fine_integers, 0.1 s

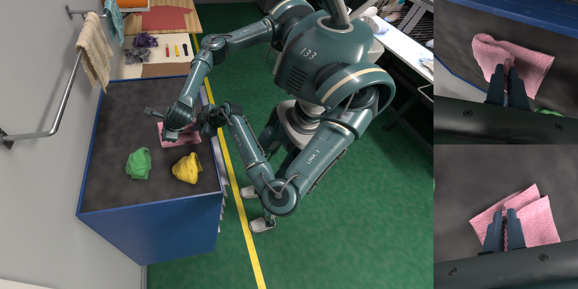R 562 6 1005, 32 -45 -83, -17 -89 42, 6. L 444 0 1009, 51 -45 -73, 26 89 -37, 6. Base. Camera 496 580 1639, -15 -60 -79, -98 19 4
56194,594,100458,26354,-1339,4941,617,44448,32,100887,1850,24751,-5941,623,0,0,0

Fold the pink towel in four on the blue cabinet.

56094,903,100053,26268,-1316,4935,429,44448,239,100382,1816,24722,-6048,617,-1,6,0
